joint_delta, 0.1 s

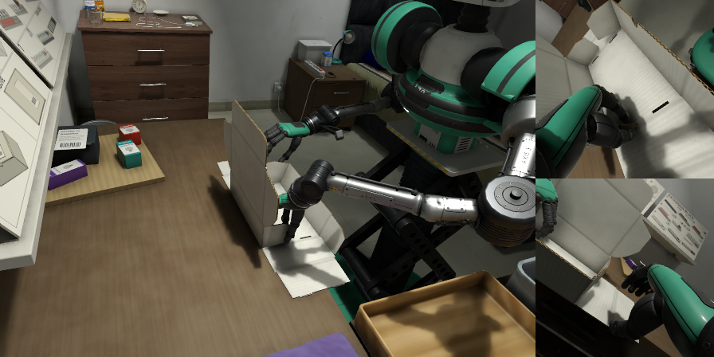R joints -33 20 -1 131 1 -19 14, 402 -205 820, 56 8 -82, 81 14 57, 57, tips 15 11 124, 21 83 125, 4 83 125, -13 83 122, -27 85 109. L joints 62 41 -75 92 78 -58 -45, 486 99 786, 10 19 -98, -6 98 18, 27, tips 15 -34 125, 20 -46 120, 5 -106 124, -13 -107 121, -28 -103 103. Torso joints 262. Base. Camera 823 692 1402, -34 -75 -56, -93 34 11

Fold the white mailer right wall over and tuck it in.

R487563538416549633519499t500500500i500500500m500500500r500500500 L501493493492492494506485t502482494i500511494m499499501r500500500l500498500 B500500500
